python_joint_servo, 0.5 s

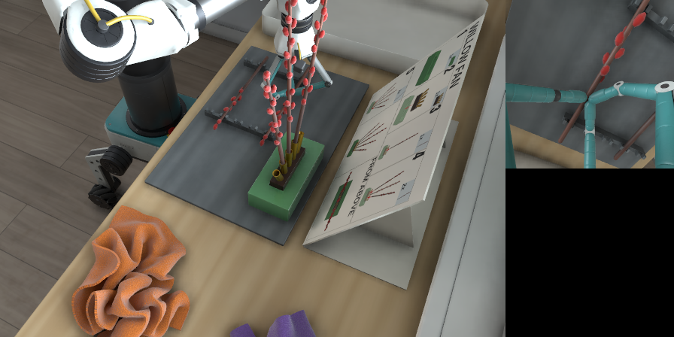R joints 49 36 -77 108 54 -88 -106, 489 -116 9, 0 -1 -100, -100 9 0, 2, tips 0 -11 166, 4 3 167, -5 3 167. Torso joints 412. Camera 710 -836 788, -24 53 -81, 92 38 -2
arm.servo_j([0.847, 0.636, -1.347, 1.886, 0.943, -1.541, -1.850])
arm.gripper.move(0.002)
arm.move_thumb(0.000, -0.011, 0.166)
arm.move_index(0.004, 0.003, 0.167)
arm.move_middle(-0.005, 0.003, 0.167)
torso.move(0.412)

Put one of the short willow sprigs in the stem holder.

arm.servo_j([0.898, 0.602, -1.359, 1.908, 0.959, -1.661, -1.802])
arm.gripper.move(0.000)
arm.move_thumb(0.000, -0.006, 0.163)
arm.move_index(-0.004, -0.002, 0.162)
arm.move_middle(0.003, -0.002, 0.162)
